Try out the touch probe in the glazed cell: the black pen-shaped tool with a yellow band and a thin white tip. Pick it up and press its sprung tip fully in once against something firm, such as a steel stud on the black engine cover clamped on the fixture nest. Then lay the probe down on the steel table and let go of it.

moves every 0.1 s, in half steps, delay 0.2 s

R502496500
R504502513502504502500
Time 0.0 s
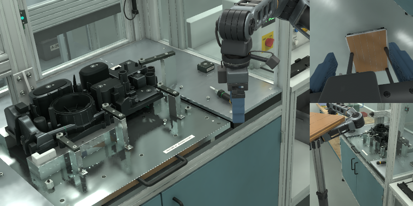C530 R537673532500600500506500600094e584628607

R507508533502510502494
R509516558503516505500
R512524581505520507495
R514530593505524509500e578522543
R515532599505528509495e587522542
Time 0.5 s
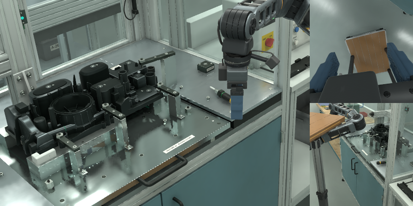C530 R538676541497600502515499599084e590630611

R515532598505528509500e584524535
R515534599507528509496e580528531
R515534599507526509500e577528524
R515534599507526509495e576526520
R513534597507528509500
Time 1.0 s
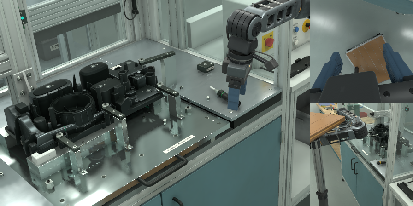C530 R541685567490599508539496592075e611637622

R515536598507528509496
R515538599507528509500
R515538599507526509496e564532508
R515538598505526509500e556526503
R515538596507528509495e550530502
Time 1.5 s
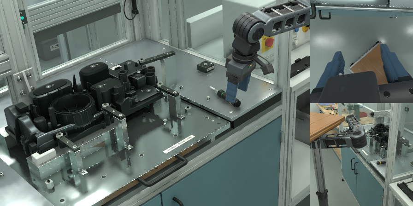C530 R544696594485598516561496579062e631646626

R515540598507528509500e546532501
R515538596507526509496e541528498
R515540596507526509500
R515542596507528507500
R512536589505522507500e520532499
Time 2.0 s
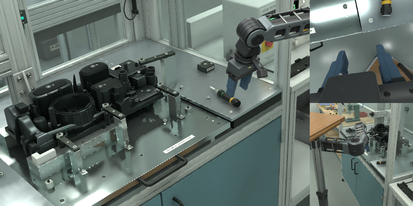C530 R548707620483595524579498562053e645653627

R511536583503512505500e520528499
R512530567e514518498
R509524548e508514499
R506508527
R502502510
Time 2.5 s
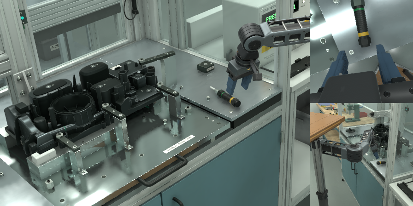C530 R550718642483594529586500551053e651662626

hold
R501496496
hold
R495502507
R486512524
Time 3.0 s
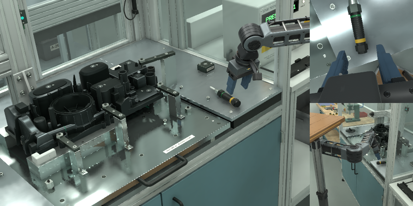C530 R551719644483594529586500551053e651662626

R476524537
R471530546
R473536542
R481540533
R488534522e484518499
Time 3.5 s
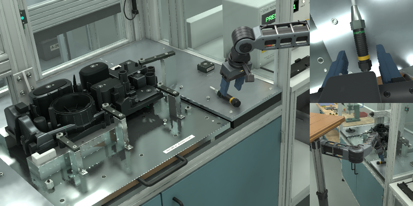C530 R545725653483594529586500551053e646666627

R492530515502500502500e486514500
R495518507
R500508500
hold
R502496498500500500460
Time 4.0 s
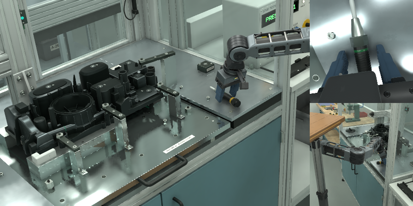C530 R542733658482594529586500551053e642671627

R500496498500500500460
R500496498500500500460
hold
hold
R502496498500500500460
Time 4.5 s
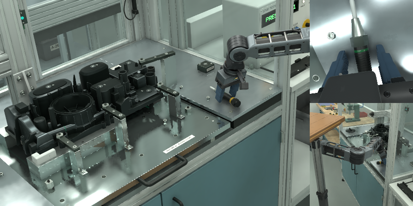C530 R542734658482594529586500551048e641671627

R502496498500500500466
hold
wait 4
R503494496
R503492496
hold
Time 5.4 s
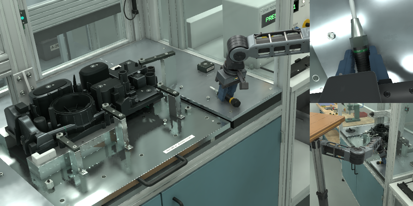C530 R542734658482594529586500551029e641671627

hold
R502494498
hold
R502486498
R501466496
R498444490500498500500
R491426480500494500500e500458502
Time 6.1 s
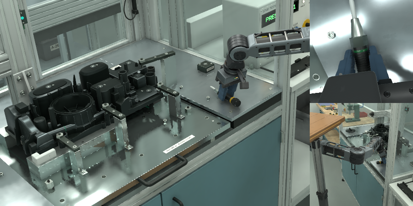C530 R542732658482594529586500551029e642671627

R478426462500488500500e490458502
R459448439500484500500e471468504
R443482426500484500500
R433510425500484500500
R434534433500486500500
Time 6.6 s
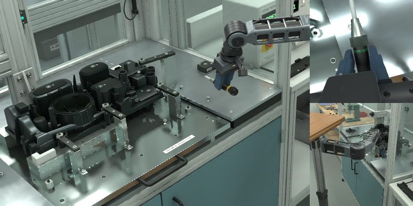C530 R537718650480594528582500558029e639662627

R440546444500490500500
R448544457e450526494
R460534469e460518494
R476520482e472510496
R491506491
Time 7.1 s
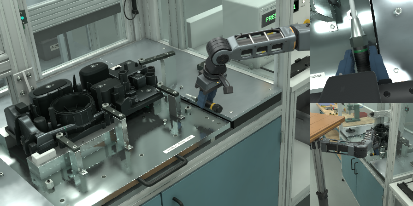C530 R520727634478594525575500566029e624668627

hold
hold
R502496498
R498496502
R493496509
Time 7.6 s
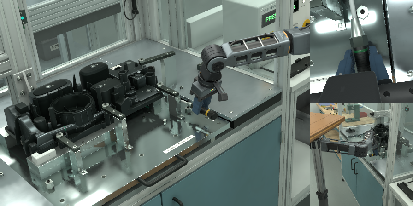C530 R517730632478594526575500566029e620669626

R488496514
R485498516
R488496514
R492496511
R495496507
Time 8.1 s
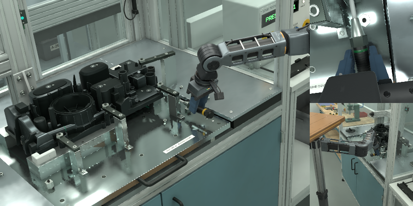C530 R514730635478594525575500566029e618670626

R497496506502500502500
hold
hold
R511494494
R525492484
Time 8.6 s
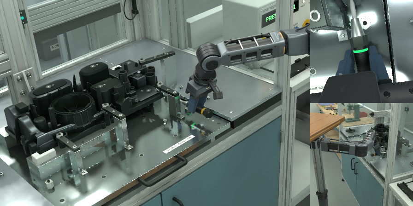C530 R513730636478594525575500566029e617670625

R539488484502502500500e538492506
R548486491500504500500e540488506
R557482511500508500500e552490506
R566480531500512500500e558490505
R569478553500514500500e560490503
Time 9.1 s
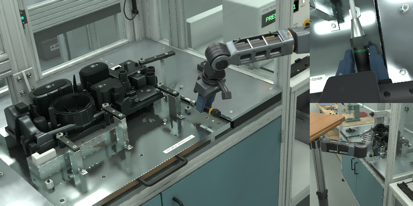C530 R522729634477594526577500564029e624669627

R566484569500514500500e557492501
R559494574500514500500e547498499
R549504573500514500500e533504499
R534520554500510500500e518514499
R523524536e514514498
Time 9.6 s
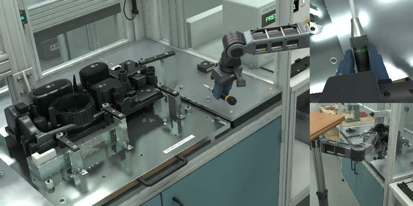C530 R538726650481594529584500554029e639667627

R513524518
R507520505
R504510501
hold
hold
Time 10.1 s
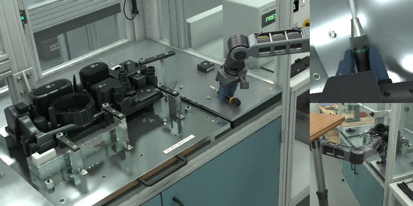C530 R542733658482594529586500551029e642671627

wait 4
R501494496
hold
hold
R500496498
R500496498500500500519
hold
R502496498
hold
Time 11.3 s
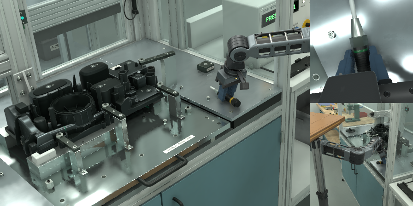C530 R542733658482594529586500552029e642671627

hold
hold
hold
hold
R502492498
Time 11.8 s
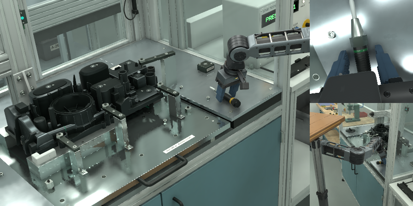C530 R542733658482594529586500552048e642671627

R505476495
R508456489500500500503
R514438478e512462502
R519430467500500500512
R530430450
R538438437500500500515
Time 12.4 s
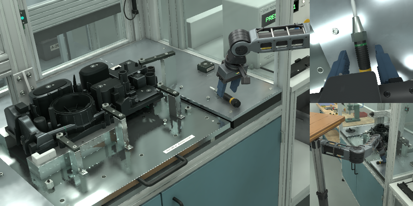C530 R543726655482594529586500552048e644667627

R541442432e537462494
R539450433498502500505
R533458444
R527468458
R516480476
